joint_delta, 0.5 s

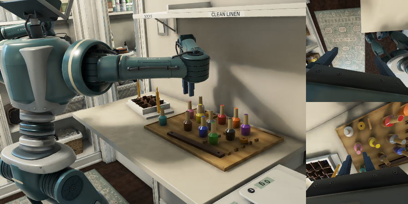R joints 83 65 -77 100 -92 97 66, 454 -348 124, 0 0 -100, -52 -85 0, 34. L joints 145 74 -119 133 -63 98 -162, 290 282 231, 0 0 -100, -64 -77 0, 110. Torso joints 404. Base. Camera -594 -876 483, 78 53 -32, 54 -84 -8

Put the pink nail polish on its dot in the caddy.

R488507496504493488497500 L500499500500500500500500 B500500500
